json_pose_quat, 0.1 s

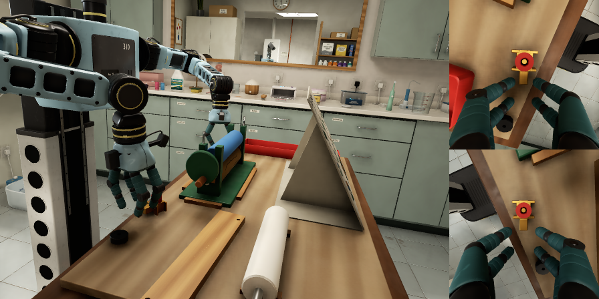R 356 -287 54, 4 8 -100, 94 -34 1, 35, tips 19 -26 131, 19 25 131, -19 25 132, -19 -25 132. L 351 287 37, 4 -8 -100, -94 -35 -1, 26, tips 18 21 131, 19 -21 131, -19 -24 131, -19 21 131. Base. Camera 666 -779 340, -25 93 -28, 96 28 6
{"right": {"position": [0.356, -0.287, 0.054], "rotation": [0.022, -0.816, -0.576, -0.039], "gripper": 0.035, "thumb": [0.019, -0.026, 0.131], "index": [0.019, 0.025, 0.131], "middle": [-0.019, 0.025, 0.132], "ring": [-0.019, -0.025, 0.132]}, "left": {"position": [0.351, 0.287, 0.037], "rotation": [0.023, 0.822, -0.568, 0.038], "gripper": 0.026, "thumb": [0.018, 0.021, 0.131], "index": [0.019, -0.021, 0.131], "middle": [-0.019, -0.024, 0.131], "ring": [-0.019, 0.021, 0.131]}, "base": [0.000, 0.000, 0.000]}

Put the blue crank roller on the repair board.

{"right": {"position": [0.365, -0.273, 0.111], "rotation": [0.024, -0.808, -0.588, -0.033], "gripper": 0.068, "thumb": [0.019, -0.042, 0.131], "index": [0.019, 0.042, 0.131], "middle": [-0.019, 0.042, 0.131], "ring": [-0.019, -0.042, 0.131]}, "left": {"position": [0.350, 0.287, 0.054], "rotation": [0.023, 0.822, -0.568, 0.039], "thumb": [0.018, 0.022, 0.131], "middle": [-0.019, -0.022, 0.131]}}
